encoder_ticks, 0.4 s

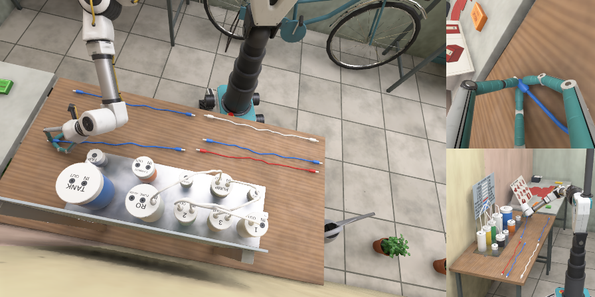R joints 21 74 -56 81 28 -76 -53, 373 -838 12, -12 -76 -64, 10 64 -76, 10, tips 0 -11 198, 11 4 198, -10 3 198. Torso joints 369. Base. Camera 808 -358 909, -36 17 -92, 13 98 13
2292,2894,1406,2964,2368,1186,1442,10,0,-11,198,11,4,198,-10,3,198,369,0,0,2048

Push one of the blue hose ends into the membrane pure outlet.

2292,2908,1410,2982,2377,1179,1440,0,0,0,194,-5,-3,192,7,-3,191,369,0,0,2048
